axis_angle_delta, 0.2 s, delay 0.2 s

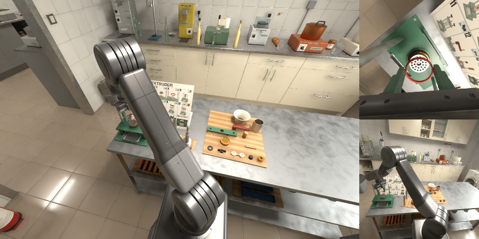R 460 452 156, 0 0 -100, 87 -50 0, 57. Base. Head 13 45. Camera -90 21 762, 69 16 -71, 23 -97 0

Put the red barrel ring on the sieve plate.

position: -0.2 -0.1 -2.1; rotation: 0.94 0.32 0.06 0.1; gripper: 5.3
base: 0.0 0.0 0.0
